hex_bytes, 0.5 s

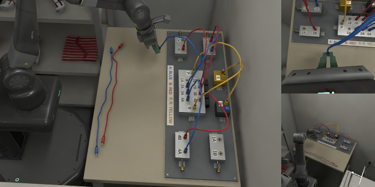R 67 1032 946, 35 94 3, 10 -1 -100, 11. Base. Camera 1948, 0 82 57, 100 0 0

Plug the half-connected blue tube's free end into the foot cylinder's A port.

AFE304911753B9B954FFF800800800
